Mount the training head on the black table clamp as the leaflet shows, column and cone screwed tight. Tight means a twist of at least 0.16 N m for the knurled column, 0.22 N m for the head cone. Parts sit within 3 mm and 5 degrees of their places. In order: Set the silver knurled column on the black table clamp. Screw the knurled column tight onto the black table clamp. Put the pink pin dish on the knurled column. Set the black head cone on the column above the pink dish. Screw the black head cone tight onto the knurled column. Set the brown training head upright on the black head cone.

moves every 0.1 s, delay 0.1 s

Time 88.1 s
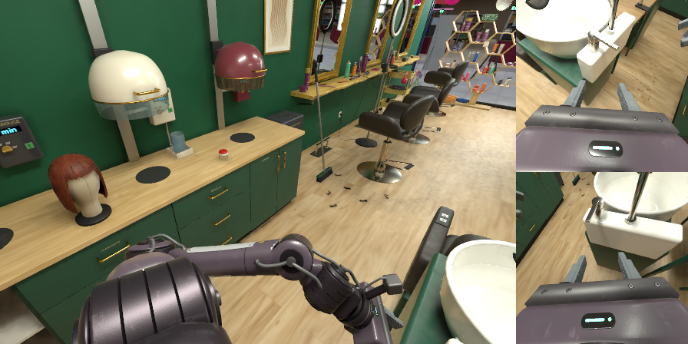C533 R605637249528565571593500464059e585564127 L572637307575564486482500402059e447607329 E560532

B501505496
B501512493
B501519488
B502525484
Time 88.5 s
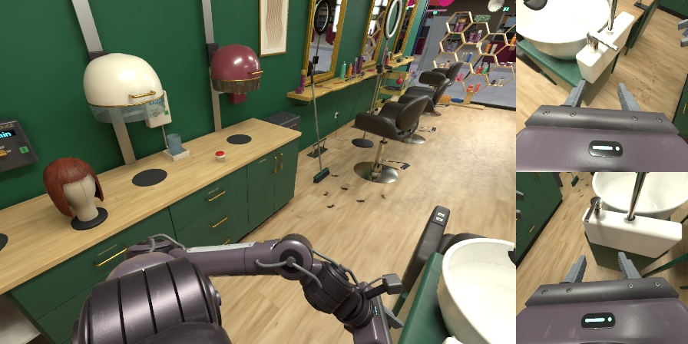C532 R605637250527564572593500464059e584564129 L571637308575565486482500402059e445607332 E560532

B503530480
B503535476
B503540473
B504545470
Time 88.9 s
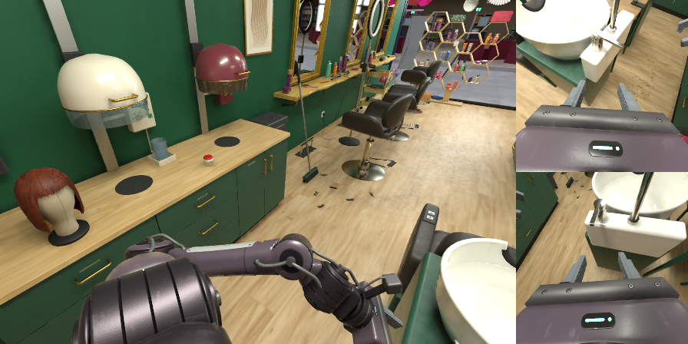C533 R605637249527564571593500464059e587564127 L572637308575564486482500402059e446607328 E560532

B505549467
B506553464
B506557461
B506560459
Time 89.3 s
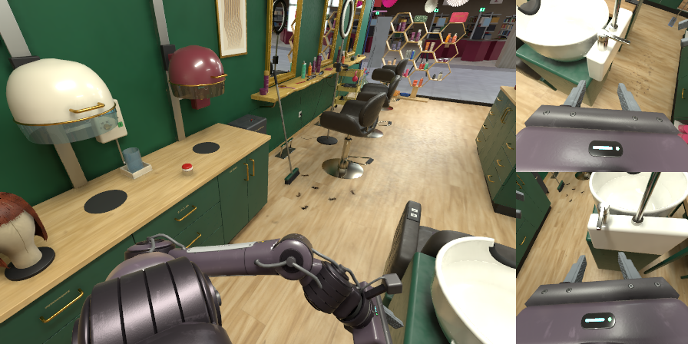C533 R605637249527564571593500464059e588564127 L572637308575564486482500402059e446607327 E560532

B507562458
B507563457
B507565456
B507566456
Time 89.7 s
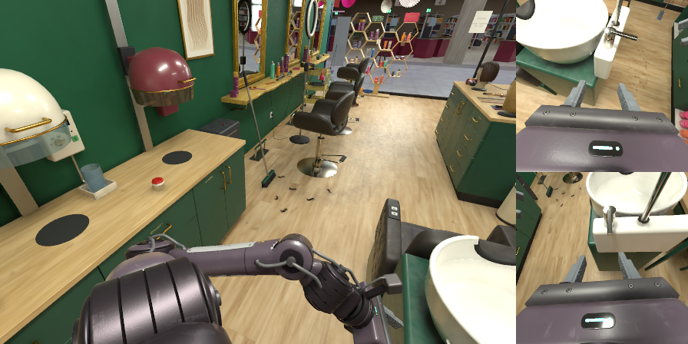C533 R605637249527564571593500464059e588564127 L572637308575564486482500402059e446607326 E560532

B507566455
B507566455
B507565456
B507563458
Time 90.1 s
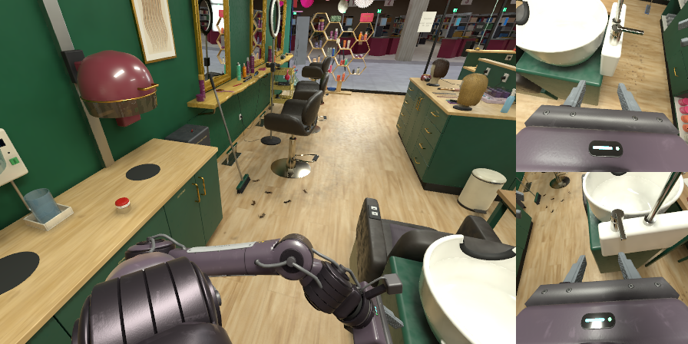C533 R605637249527565571593500464059e589564126 L572637308575564486482500402059e446607326 E560532

B507561459
B507558460
B506555462
B505551465
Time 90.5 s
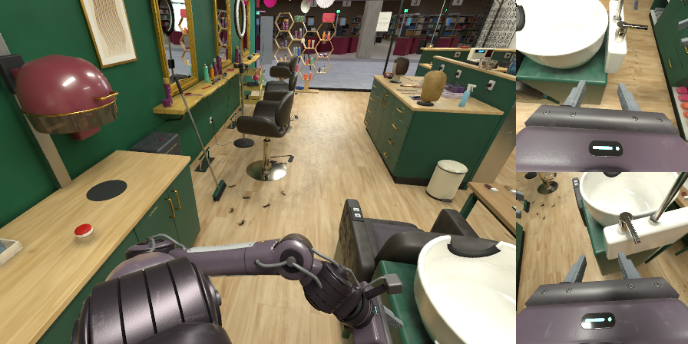C533 R605637249527565571593500464059e585564128 L572637308575564486482500402059e447607330 E560532

B504548468
B504543471
B504538474
B503533478
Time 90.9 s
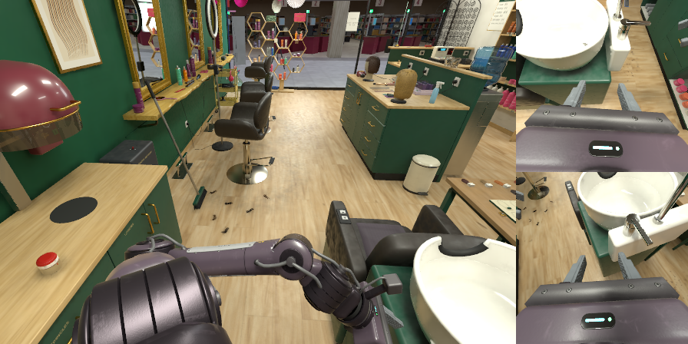C533 R605637249528565571593500464059e587564126 L572637308575564486482500402059e447606327 E560532

B502528481
B502522485
B501515489
B500509494
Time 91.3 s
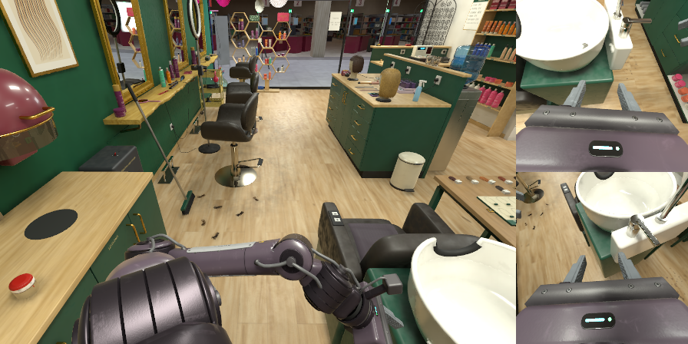C533 R605637249528565571593500464059e585564127 L572637307575564486482500402059e447606329 E560532

B500504497
B501502499
B502504500
B504508500
